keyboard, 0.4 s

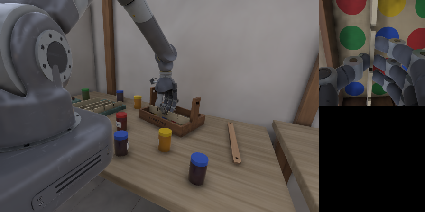R 48 290 782, 6 100 6, 68 -9 73, 0, tips 0 -13 175, 30 10 178, 0 10 178, -30 10 178. Base. Camera 364, 2 33 94, 100 -5 0

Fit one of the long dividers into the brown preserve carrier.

> f9
